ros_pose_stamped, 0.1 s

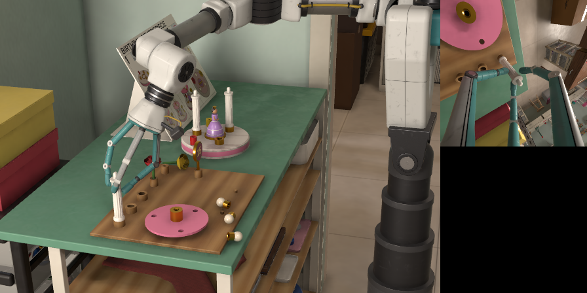R 578 371 105, 34 36 -87, 60 63 50, 27, tips 0 -20 200, 18 10 199, -17 10 200. Camera -169 1614 813, 34 -85 -40, -93 -37 -2
pose: {position: {x: 0.5783, y: 0.3705, z: 0.1050}, orientation: {x: 0.358, y: 0.897, z: 0.240, w: 0.096}}
gripper: {position: 0.0275}
thumb: {thumb_x: 0.0000, thumb_y: -0.0199, thumb_z: 0.1997}
index: {index_x: 0.0180, index_y: 0.0104, index_z: 0.1991}
middle: {middle_x: -0.0172, middle_y: 0.0098, middle_z: 0.1996}

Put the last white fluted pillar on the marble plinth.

pose: {position: {x: 0.5782, y: 0.3706, z: 0.1029}, orientation: {x: 0.358, y: 0.897, z: 0.240, w: 0.096}}
gripper: {position: 0.0128}
thumb: {thumb_x: 0.0000, thumb_y: -0.0148, thumb_z: 0.1982}
index: {index_x: 0.0130, index_y: 0.0074, index_z: 0.1986}
middle: {middle_x: -0.0109, middle_y: 0.0064, middle_z: 0.1977}
